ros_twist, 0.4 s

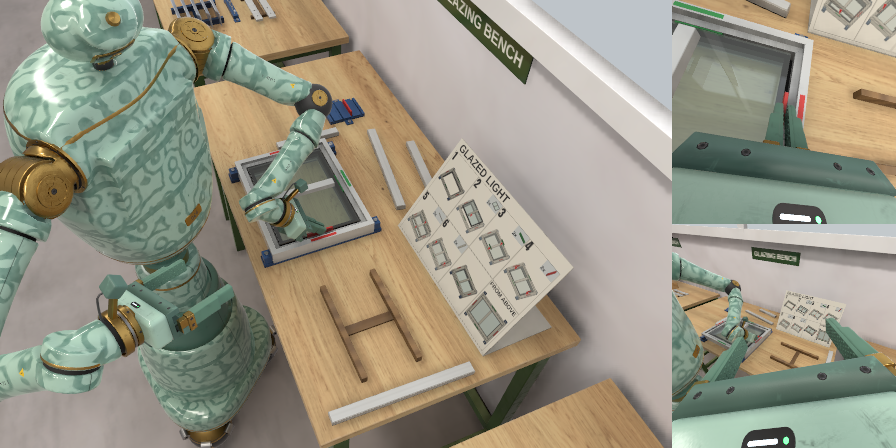R 407 -284 1311, 30 94 -18, 93 -24 29, 110. L 383 180 918, 50 50 -71, 72 -70 1, 5. Base. Camera 795 -643 2017, -26 59 -76, 91 41 0

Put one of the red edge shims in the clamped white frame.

right_twist: {linear: {x: 0.000, y: 0.000, z: 0.000}, angular: {x: 0.00, y: 0.00, z: 0.00}}
right_gripper: {position: 0.110}
left_twist: {linear: {x: 0.001, y: 0.000, z: -0.001}, angular: {x: 0.00, y: 0.00, z: 0.00}}
left_gripper: {position: 0.020}
cmd_vel: {linear: {x: 0.000, y: 0.000}, angular: {z: 0.000}}
